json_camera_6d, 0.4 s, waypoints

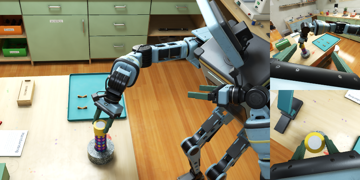R -142 149 1204, -38 88 30, -74 -48 47, 56. L 229 5 1072, -85 -9 52, 52 -20 83, 110. Camera 1091, 6 -76 -65
{"right": {"position": [-0.142, 0.149, 1.204], "rotation": [-0.552, 0.043, -0.833, -0.743, -0.479, 0.467], "gripper": 0.056}, "left": {"position": [0.229, 0.005, 1.072], "rotation": [-0.029, -0.975, -0.220, 0.523, -0.203, 0.828], "gripper": 0.110}}

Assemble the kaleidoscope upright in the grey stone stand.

{"right": {"position": [-0.142, 0.143, 1.199], "rotation": [-0.554, 0.047, -0.831, -0.744, -0.476, 0.469], "gripper": 0.048}, "left": {"position": [0.229, 0.004, 1.072], "rotation": [-0.029, -0.975, -0.220, 0.523, -0.203, 0.828], "gripper": 0.110}}
